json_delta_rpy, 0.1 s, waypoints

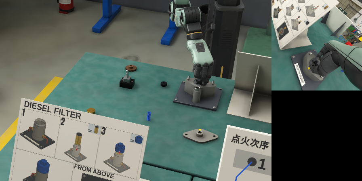R 18 383 81, 0 0 -100, -28 96 0, 15, tips 20 32 149, 21 80 150, 8 53 90, -13 48 80. Base. Camera 312 1957 1099, -1 -82 -57, -100 0 2

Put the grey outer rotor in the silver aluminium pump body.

{"arm": {"position": {"x": 2.1, "y": -0.6, "z": 6.9}, "rotation": {"roll": 0.2, "pitch": -0.2, "yaw": 0.0}, "grip": 0.12, "thumb": {"thumb_x": 0.0, "thumb_y": 1.0, "thumb_z": 0.0}, "index": {"index_x": 0.0, "index_y": -1.0, "index_z": 0.0}, "middle": {"middle_x": -0.4, "middle_y": -0.4, "middle_z": -0.4}, "ring": {"ring_x": 0.0, "ring_y": 0.4, "ring_z": 0.1}}, "base": {"forward": 0.1, "left": 0.0, "turn_left": 0.0}}
